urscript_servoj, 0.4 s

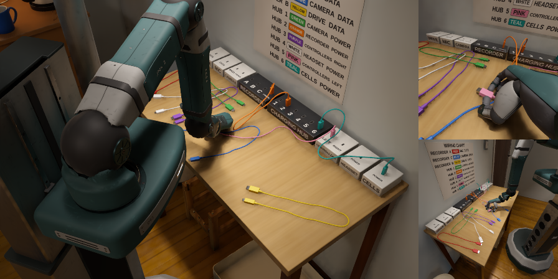R joints -86 68 112 -47 46, 64 536 -5, -41 34 -85, 64 77 0, 5, tips 18 33 105, 18 61 106, 6 44 69. Torso joints 699. Base. Camera 442 -404 897, -29 67 -68, 94 35 -5
servoj([-1.4974, 1.1786, 1.9473, -0.8155, 0.8089])
rq_move(241)
set_thumb([0.018, 0.033, 0.105])
set_index([0.018, 0.061, 0.106])
set_middle([0.006, 0.044, 0.069])
set_torso([0.699])
set_base([0.000, 0.000, 0.0000])

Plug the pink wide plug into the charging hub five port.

servoj([-1.4996, 1.1893, 1.9455, -0.8351, 0.8145])
rq_move(255)
set_thumb([0.018, 0.038, 0.104])
set_index([0.019, 0.057, 0.105])
set_middle([0.006, 0.044, 0.065])
set_base([0.000, 0.000, 0.0002])
